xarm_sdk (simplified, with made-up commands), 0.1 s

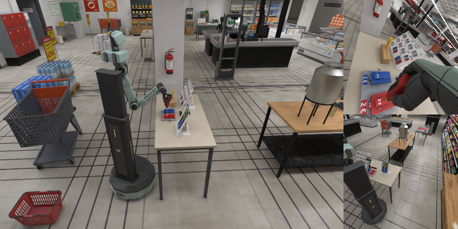R 403 -327 1092, 1 0 -100, 96 -27 1, 36, tips 21 27 149, 30 82 150, 7 82 150, -14 52 67. Base. Camera -1429 -1126 2133, 79 32 -52, 37 -93 0
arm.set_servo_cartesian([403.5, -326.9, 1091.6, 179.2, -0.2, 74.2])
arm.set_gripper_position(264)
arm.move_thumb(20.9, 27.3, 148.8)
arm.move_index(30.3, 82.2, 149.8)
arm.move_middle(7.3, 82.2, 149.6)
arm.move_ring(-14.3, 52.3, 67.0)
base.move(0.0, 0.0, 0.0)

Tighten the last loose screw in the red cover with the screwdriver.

arm.set_servo_cartesian([394.0, -331.3, 1092.5, 179.6, 0.1, 67.7])
arm.set_gripper_position(152)
arm.move_thumb(20.9, 58.3, 139.9)
arm.move_index(28.9, 65.8, 145.0)
arm.move_middle(6.9, 68.7, 144.7)
arm.move_ring(-14.2, 52.3, 67.1)
base.move(0.1, 0.0, 0.0)
